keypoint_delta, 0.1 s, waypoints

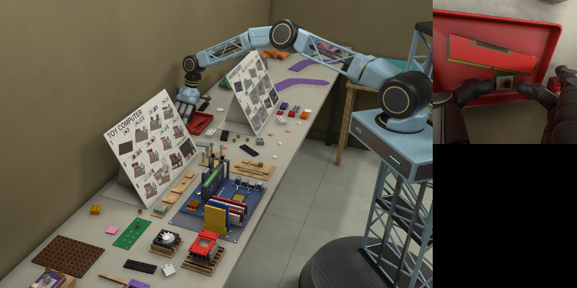R -131 1012 1939, -17 97 -16, -34 -21 -92, 37, tips 0 -31 158, 30 101 174, 0 29 160, -30 102 173. Camera 1015, 1 50 87, 100 -1 0

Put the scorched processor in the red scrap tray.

R500497499503501507499500497t500497500i500508495m500502500r500507495
